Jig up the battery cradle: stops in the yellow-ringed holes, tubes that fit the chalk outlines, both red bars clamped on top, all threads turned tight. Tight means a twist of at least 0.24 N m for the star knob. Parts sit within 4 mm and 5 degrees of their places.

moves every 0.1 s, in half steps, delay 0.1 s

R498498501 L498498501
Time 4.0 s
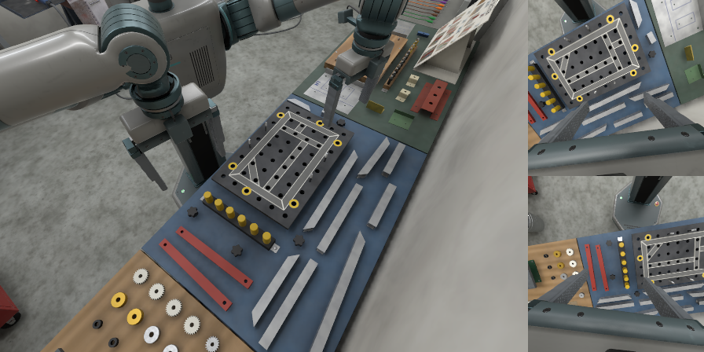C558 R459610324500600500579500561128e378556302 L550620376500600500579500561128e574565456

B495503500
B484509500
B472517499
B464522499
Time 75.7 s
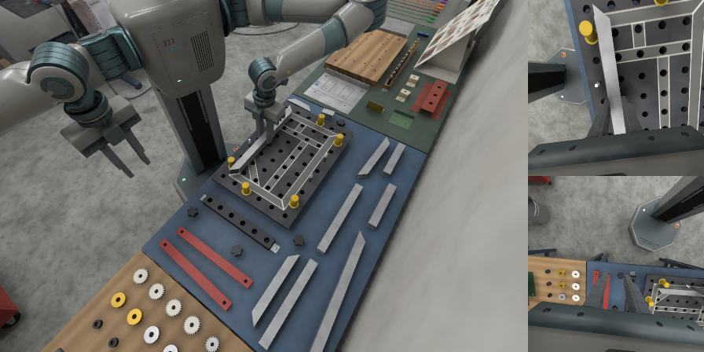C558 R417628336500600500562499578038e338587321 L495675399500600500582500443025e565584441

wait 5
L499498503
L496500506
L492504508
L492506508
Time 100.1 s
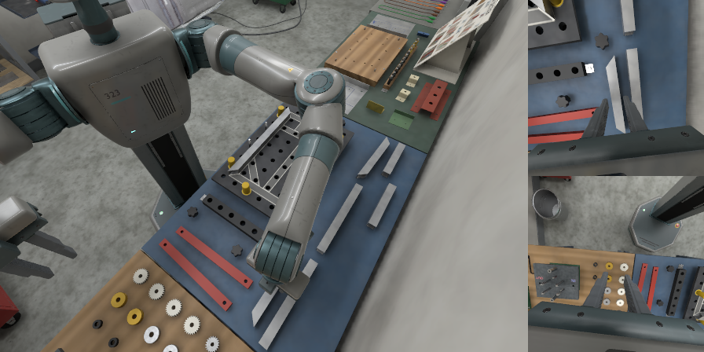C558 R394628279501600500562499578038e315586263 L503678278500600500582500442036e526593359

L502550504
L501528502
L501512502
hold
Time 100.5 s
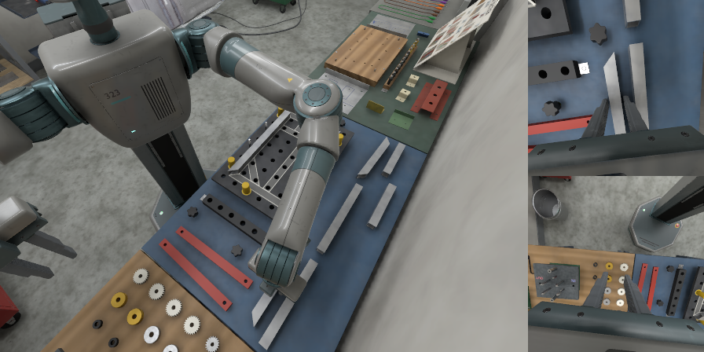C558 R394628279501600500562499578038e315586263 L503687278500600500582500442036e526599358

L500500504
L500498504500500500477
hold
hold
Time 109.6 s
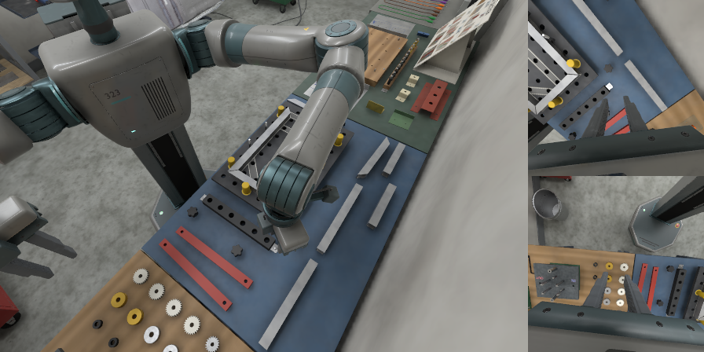C558 R394628279500600500562500578038e315587263 L505648294499600501544501410036e535577374

L535552383497434499500
L530570401497444497500
L523580432497460497500
L514576461497476497500
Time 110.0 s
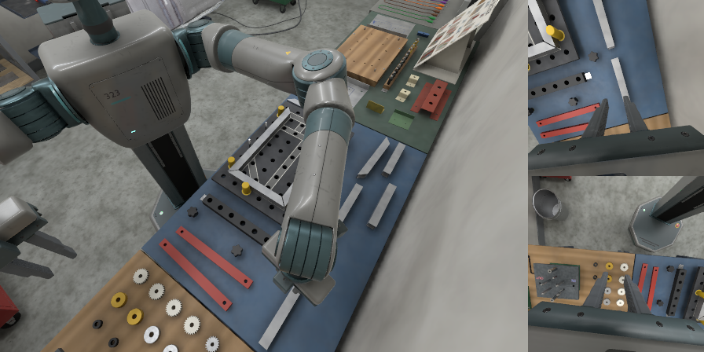C558 R394628279500600500562500578038e315587263 L511655274499600501575502434036e523583358

L507552486
L504528498
hold
hold
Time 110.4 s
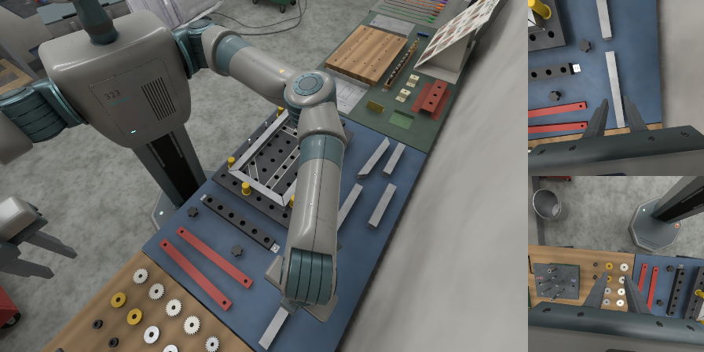C558 R394628279500600500562500578038e315586263 L513665268500600500581500442036e520590354

hold
hold
hold
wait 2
L501514502
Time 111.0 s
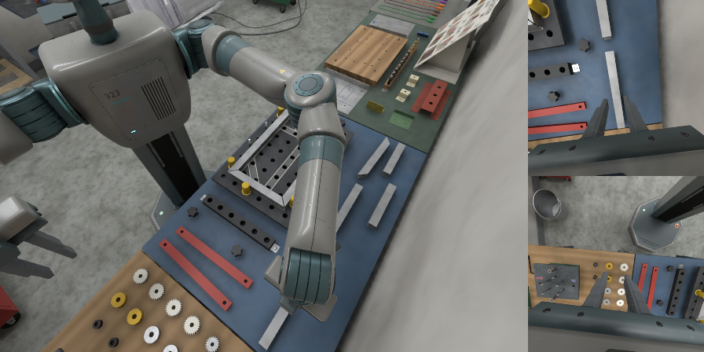C558 R394628279501600500562499578038e315587263 L513666268500600500581500442036e521590354

L501532502
L502560504e495534487
L502576504e496542491
L500584504e495550487
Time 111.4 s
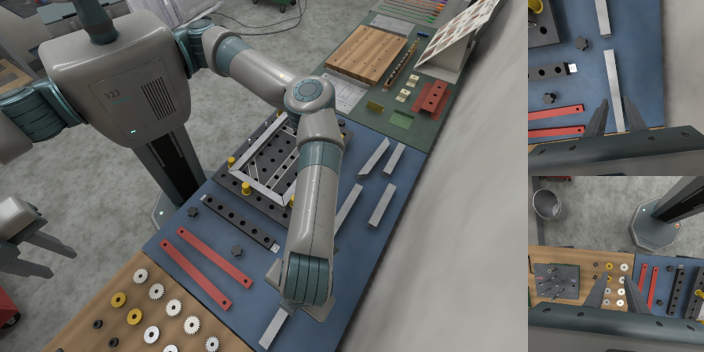C558 R394628279501600500562499578038e315586263 L513672268500600500581500442036e521593353

L499580503e492550486
L500566504
L500550504
L500528504
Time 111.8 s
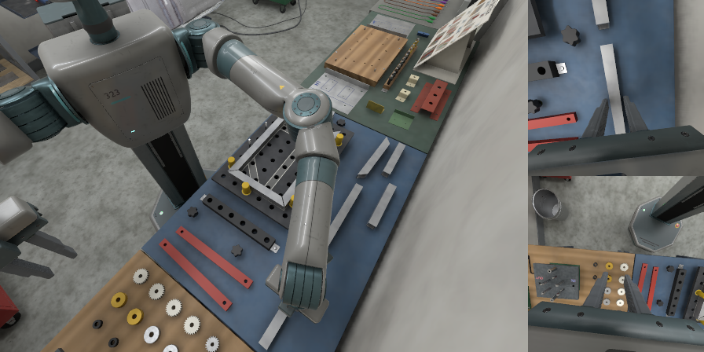C558 R394628279500600500562499578038e315586263 L513685269500600500581500442036e520600352

hold
hold
hold
L499498503500498500477
hold
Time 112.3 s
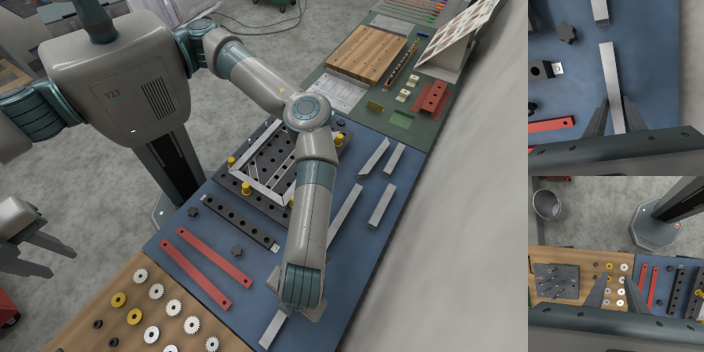C558 R394628279501600500562499578038e315586263 L513688269500600500581500442036e520602352

hold
L501498502500500500500
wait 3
L500472504
L500444506
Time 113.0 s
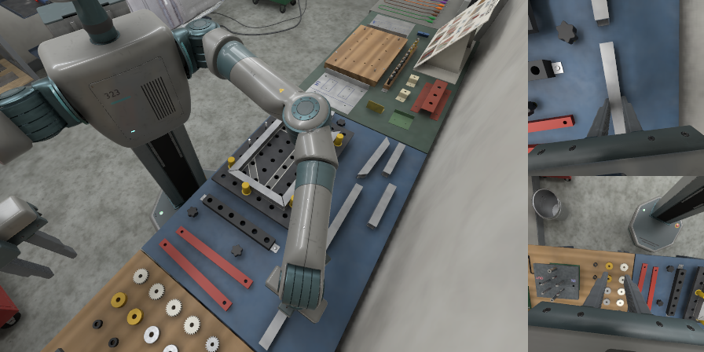C558 R394628279501600500562499578038e315586263 L513688268500600500582500442025e520602352

L500406520
L500380537e525430528
L501376565e542418552
L502384586e553422569
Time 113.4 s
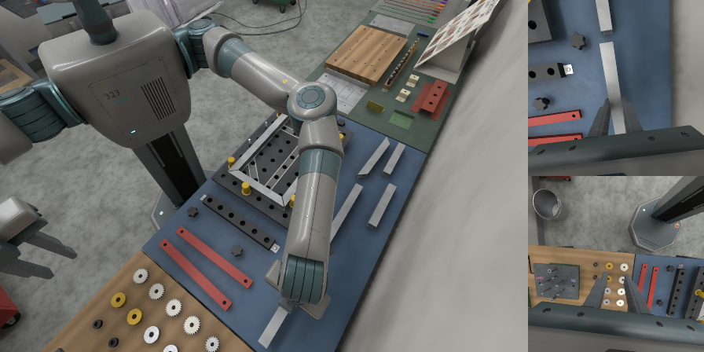C558 R394628279500600500562499578038e315586263 L513676271500600500582500442025e523595355

L502404608e563432586
L502422623e565442596
L503440636e564450605
L502454643e562462611
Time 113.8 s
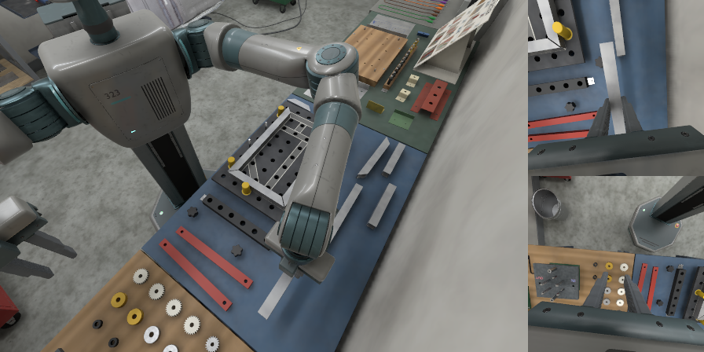C558 R394628279501600500562499578038e315586263 L513659286501600499582499442025e533582370

L501466645e559474614
L501476647e553482614
L502484649e547486617
L502490649
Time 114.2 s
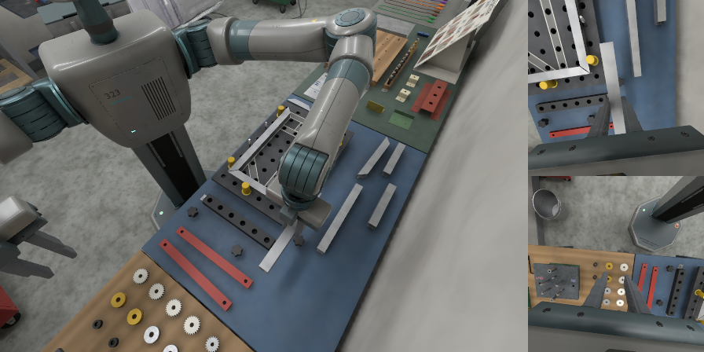C558 R394628279501600500562499578038e315587263 L514653309501600499582499442025e544576389

L500492650
L500496650
L500496650
L501498647e522510628
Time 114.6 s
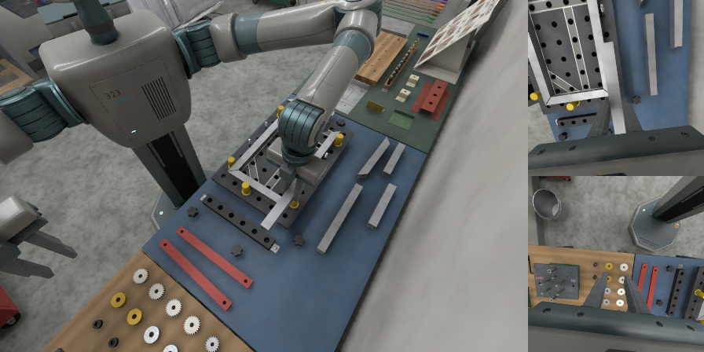C558 R394628279501600500562499578038e315587263 L514652334500600499582499442025e551575411

L501500647e514510631
L501504645
L501522641503498501500
L499546626
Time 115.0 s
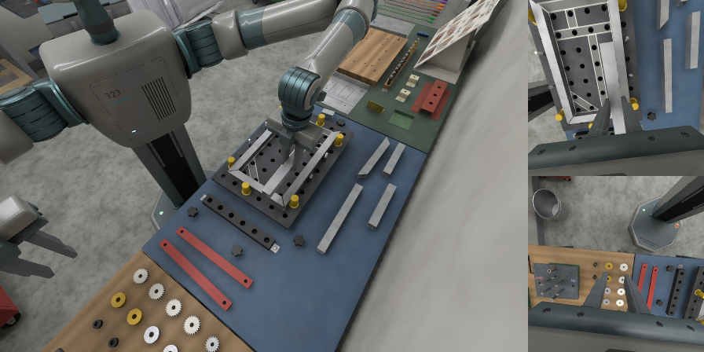C558 R394628279501600500562499578038e315587263 L515652358500600499582499442025e554577433

L499580590
L498602551
L498600520
L497580508e507532495
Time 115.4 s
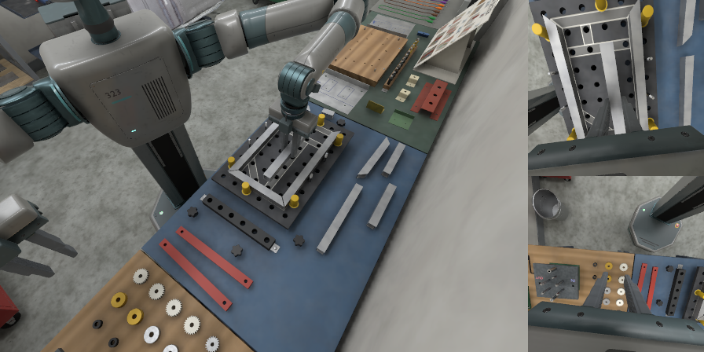C558 R394628279501600500562500578038e315587263 L515664374500600500582500443025e555586448

L497548503
L497520503
hold
hold
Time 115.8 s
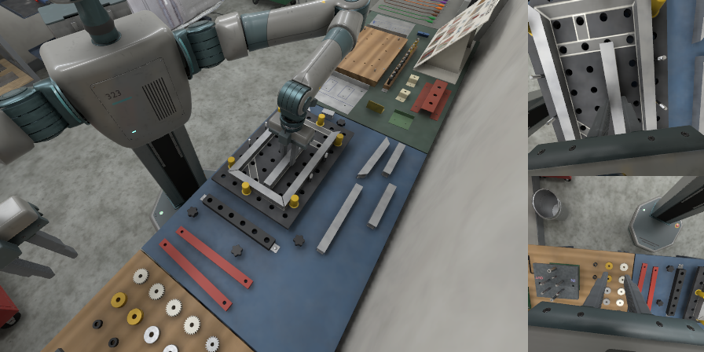C558 R394628279500600500562500578038e315587263 L515675375500600500582500443025e556591448

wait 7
L497496499
hold
hold
hold
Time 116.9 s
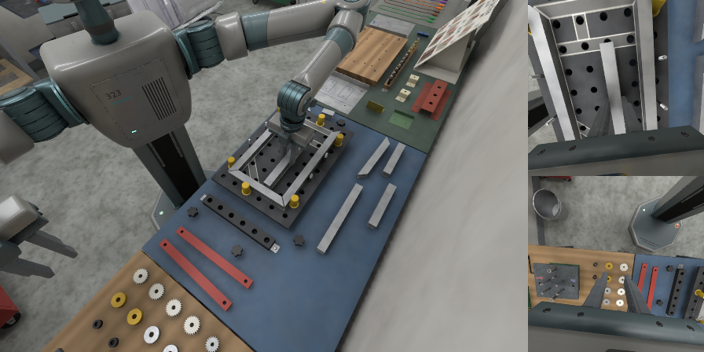C558 R394628279500600500562500578038e315587263 L514675375500600500582500443025e556591447

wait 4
L498498501
L497502497
L494506496
L493508494
L495508498
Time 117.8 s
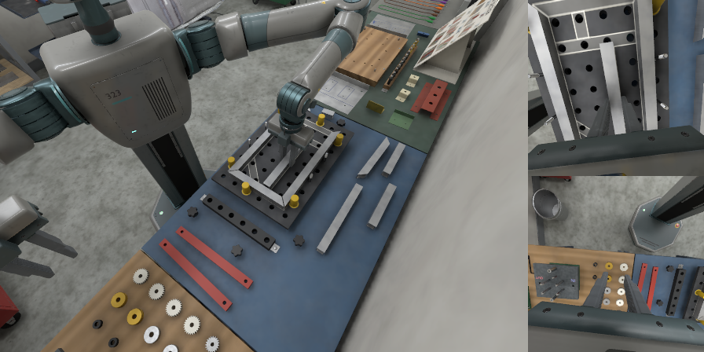C558 R394628279500600500562500578038e315587263 L514676375500600500582500443025e556591446

L497506499
hold
L498500501
hold
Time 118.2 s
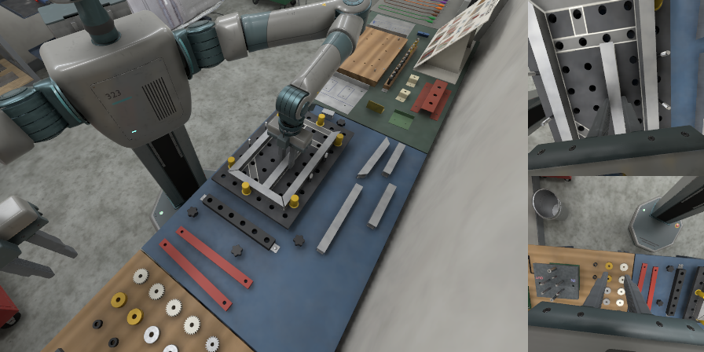C558 R394628279500600500562500578038e315587263 L514677374500600500582500443025e556592445

L498500501500502500500
hold
hold
L498496501500500500500
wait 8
L498498501500500500511
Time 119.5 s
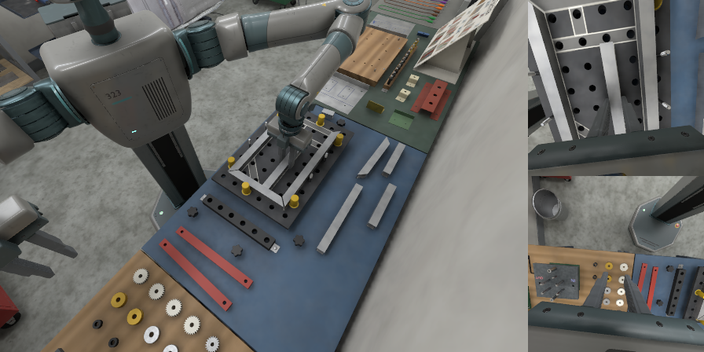C558 R394628279500600500562500578038e315587263 L514677374500600500582500443025e556592445

hold
hold
hold
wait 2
L499480503
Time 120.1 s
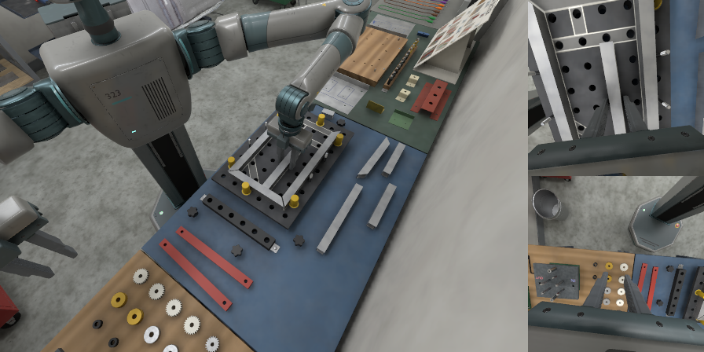C558 R394628279500600500562500578038e315587263 L514677374500600500582500443036e556592445

L499456503
L501422502
L506400500
L531398487
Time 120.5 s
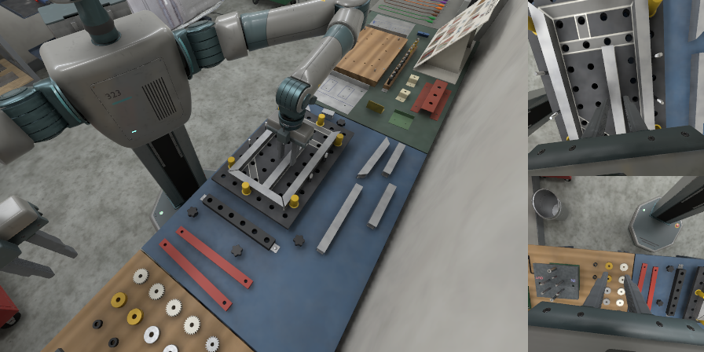C558 R394628279500600500562500578038e315587263 L514669374500600500582500443036e556589446

L562414472e492466508
L589442458e497480497
L607468450e499488487
L616486446
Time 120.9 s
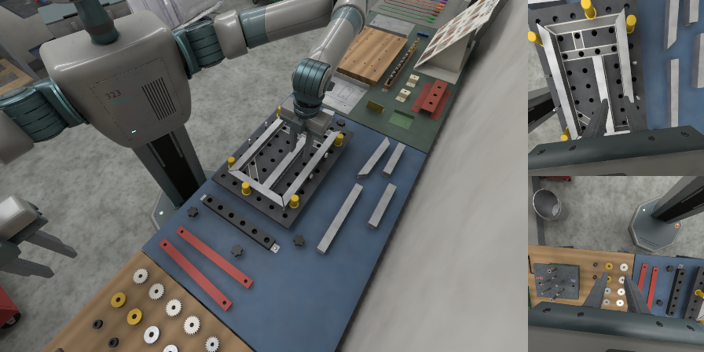C558 R394628279500600500562500578038e315587263 L524656369499600500582500443036e554584448

L620494445
L620498445
L620500445
L620500445498500496500e503498451
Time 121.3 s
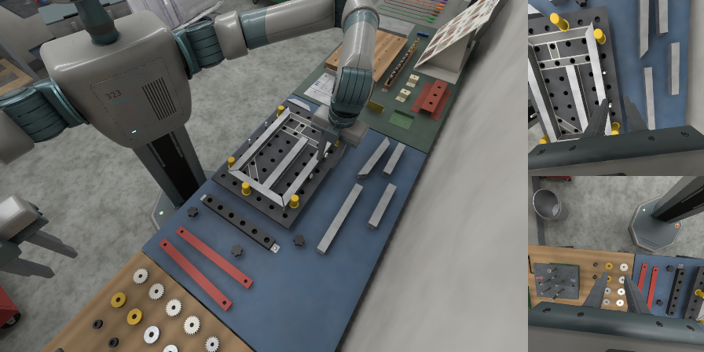C558 R394628279500600500562500578038e315587263 L544655359499600500582501443036e555584444

L620500445
L620500445498500494500
L622500444
L622500444
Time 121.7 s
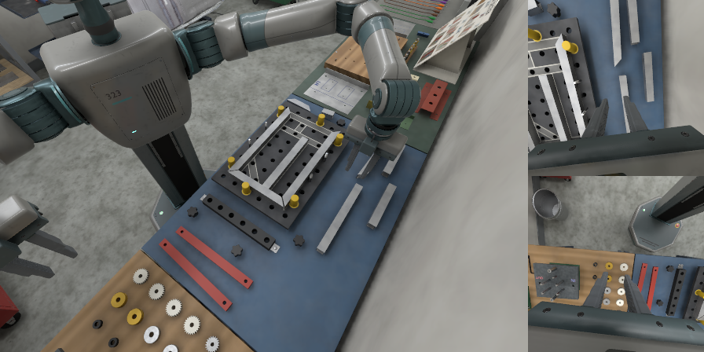C558 R394628279500600500562500578038e315587263 L565655350499600500582501443036e555584436

L620504445e495504417
L607522450498500496500
L589542458
L558556473
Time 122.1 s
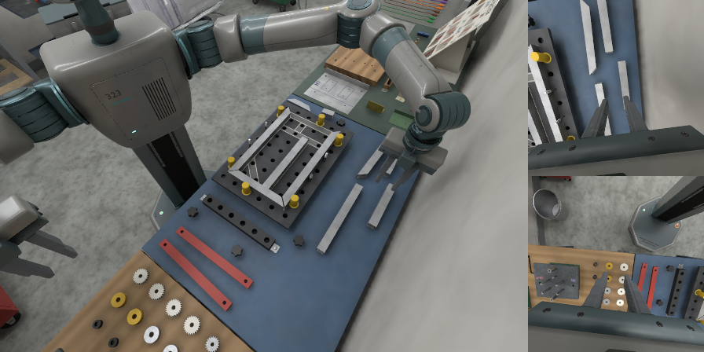C558 R394628279500600500562500578038e315587263 L584656341500600500582500443036e555585423

L529556488
L510540498
hold
L498506501
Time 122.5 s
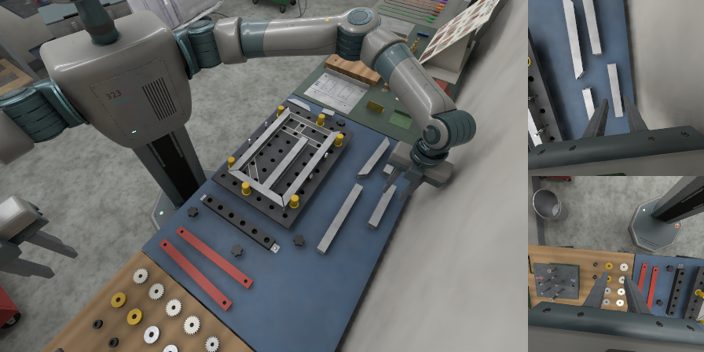C558 R394628279500600500562500578038e315587263 L590665338501600499582499443036e555590417

hold
hold
hold
hold
hold
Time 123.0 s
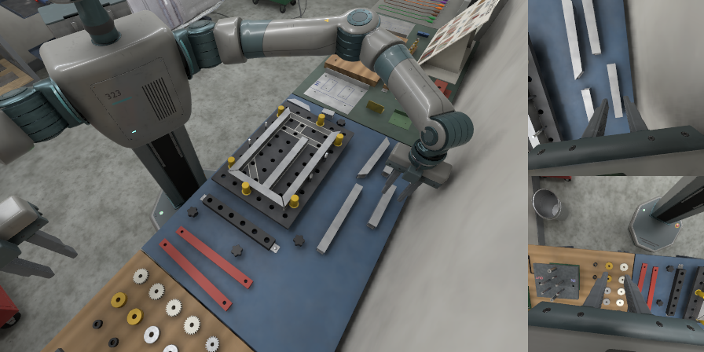C558 R394628279500600500562500578038e315587263 L590665338501600499582499443036e555590417

hold
L498514501
L498532501
L498560501
L498576501499502498500e502536490
L499584503e502536488
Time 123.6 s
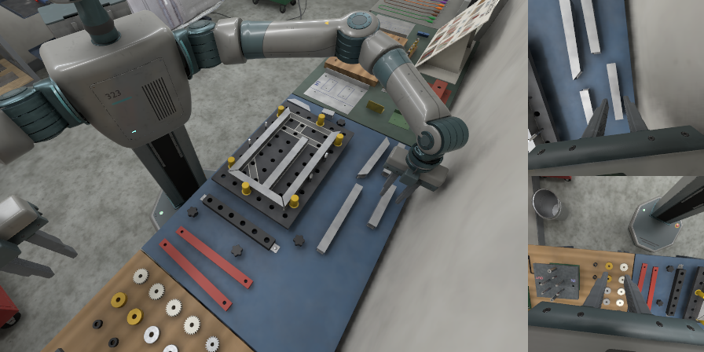C558 R394628279500600500562500578038e315587263 L589670338501600499582499443036e556593417

L499580503
L499566503
L498548501
L498528501
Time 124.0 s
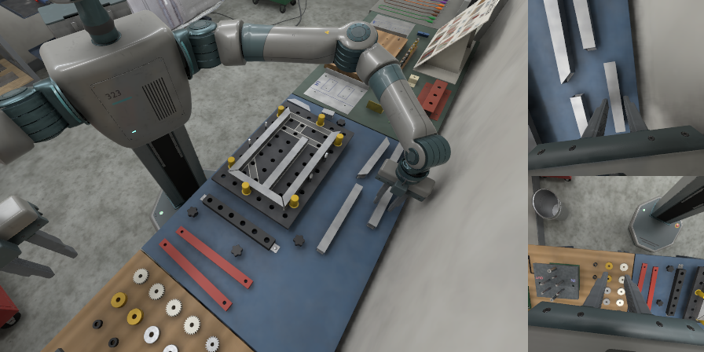C558 R394628279500600500562500578038e315587263 L590684338502600499581498442036e556599416

hold
hold
hold
L499498503500500500477
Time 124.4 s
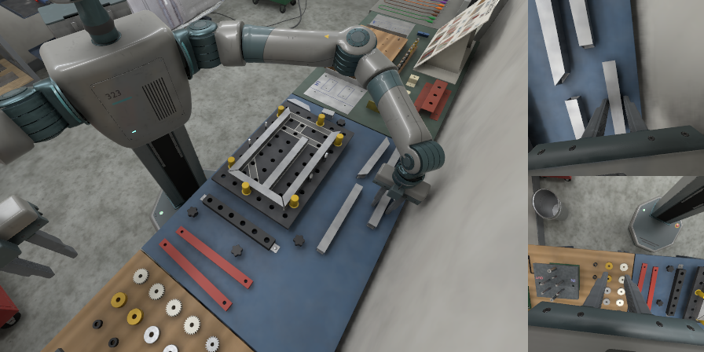C558 R394628279500600500562500578038e315587263 L590688338502600499581498442036e556601415

hold
hold
hold
hold
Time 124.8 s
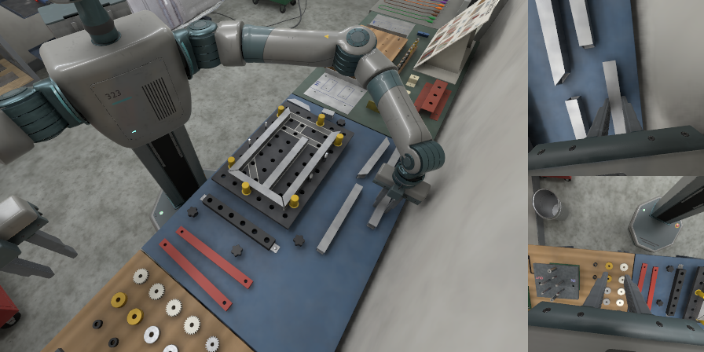C558 R394628279500600500562500578038e315587263 L590688338502600499582498442025e556601415

hold
L498476501
L497450503
L491412510498506501500
L480390524500514500500e500446530
L460388545500528500500
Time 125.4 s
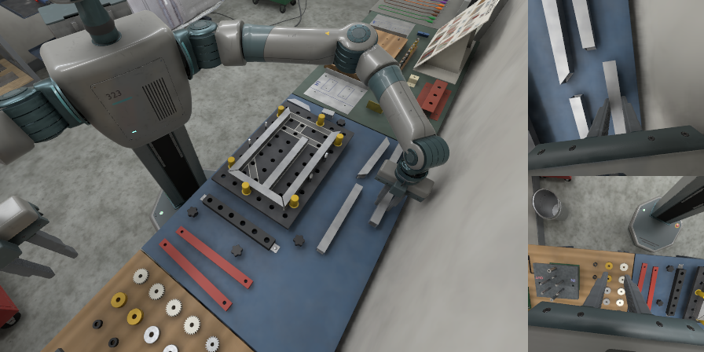C558 R395628279500600500562500578038e315587263 L589682338502600499581498441025e556598417

L440400564502540499500
L425424584503552501500
L414444595503560501500e499482605
L411464603502564504500e496494608
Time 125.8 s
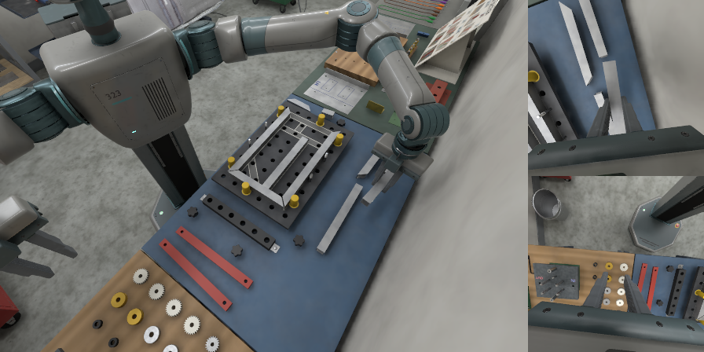C558 R394628279500600500562499578038e315587263 L581665347502600499568498426025e556590430

L406476605502568504500e492502605
L404488606503568503500e489510607
L404494606503568503500e485514604
L404496606503568503500
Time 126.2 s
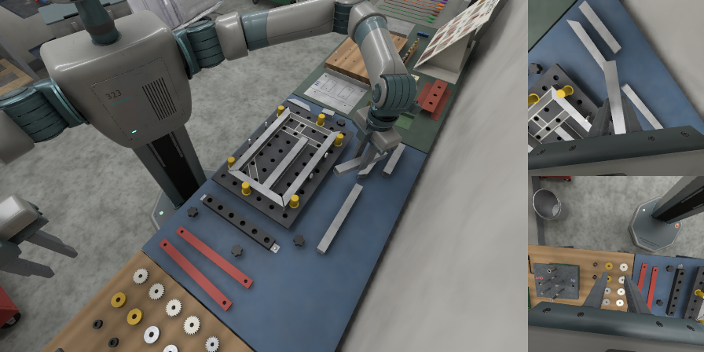C558 R394628279500600500562500578038e315587263 L566660364501600499535499406025e555589450

L404498606501570502500
L404498606501570502500
L404498608501570502500
L404498608503568501500
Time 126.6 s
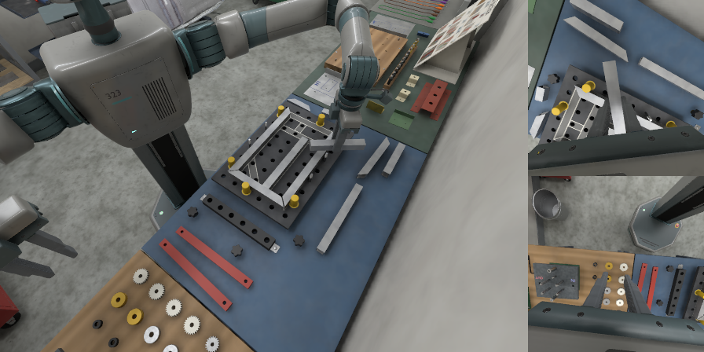C558 R394628279500600500562499578038e315587263 L550660382501600499496499400025e551593467

L406502605503568501500
L411514598501564502500
L420530588501558502500
L443546561501540502500
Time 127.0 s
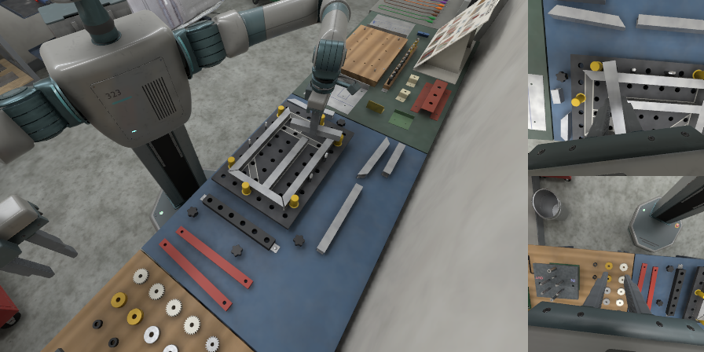C558 R394628279500600500562500578038e315587263 L535661399501600500458500409025e545600483

L467550536501522502500
L487538514
hold
hold
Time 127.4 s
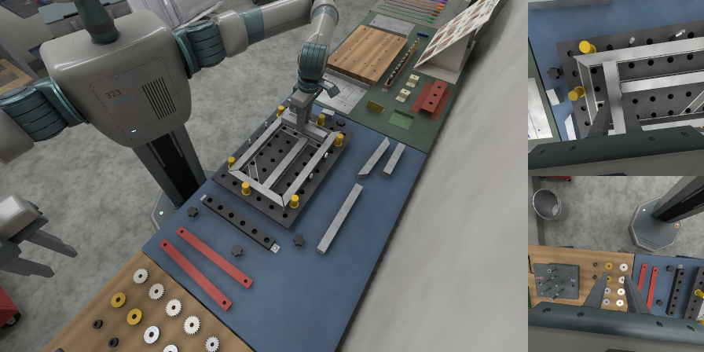C558 R394628279500600500562500578038e315587263 L528669407500600500443500418025e541604491

hold
hold
hold
hold
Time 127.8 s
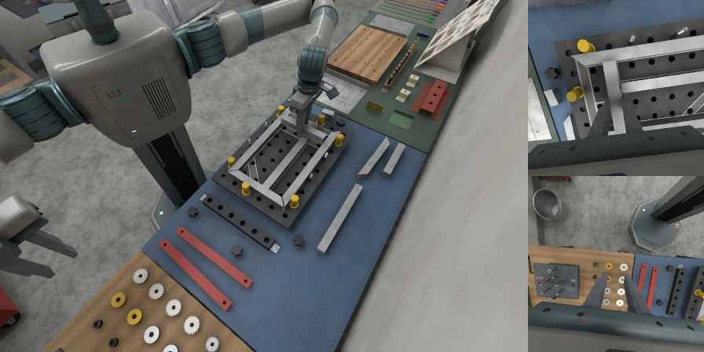C558 R394628279500600500562500578038e315587263 L528670407500600500443500418025e541604491

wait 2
L496498502
L496502500
L495506498
L497508499
L497510499
L497512499
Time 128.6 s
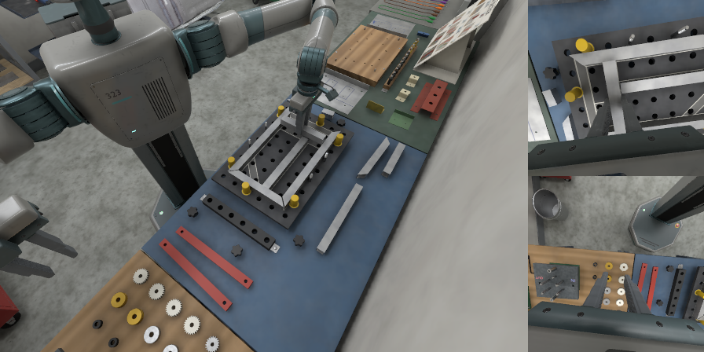C558 R394628279500600500562500578038e315587263 L528671407500600500443500418025e541604491

L497512499
L497512499
L498510501
L498510501
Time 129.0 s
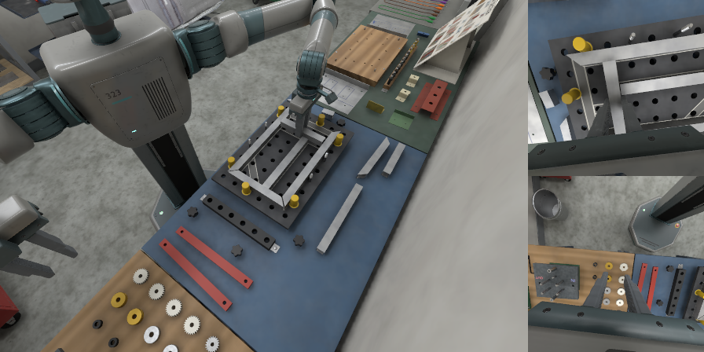C558 R394628279500600500562500578038e315587263 L528673406500600500443500418025e541605490

L498510501
L497512499
L496512500
L496510500
